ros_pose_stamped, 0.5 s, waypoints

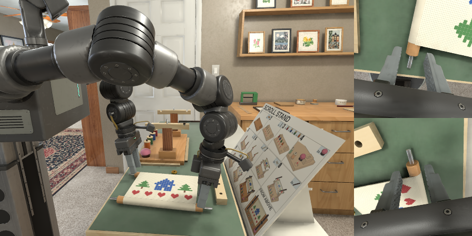R 581 -286 61, -17 4 -98, -22 -98 0, 35. L 374 -97 60, 17 -4 -98, -22 -98 0, 35. Base. Camera 490 -741 399, 5 97 -24, 100 -6 -1
right_pose: {position: {x: 0.5812, y: -0.2856, z: 0.0609}, orientation: {x: -0.990, y: 0.110, z: 0.087, w: 0.010}}
right_gripper: {position: 0.0353}
left_pose: {position: {x: 0.3743, y: -0.0966, z: 0.0600}, orientation: {x: 0.990, y: -0.109, z: 0.087, w: 0.009}}
left_gripper: {position: 0.0353}
base: {forward: 0.0000, left: 0.0000, turn_left: 0.000}

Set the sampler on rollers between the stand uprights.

right_pose: {position: {x: 0.5764, y: -0.2848, z: 0.0323}, orientation: {x: -0.990, y: 0.110, z: 0.086, w: 0.011}}
left_pose: {position: {x: 0.3797, y: -0.0980, z: 0.0327}, orientation: {x: 0.990, y: -0.109, z: 0.088, w: 0.009}}
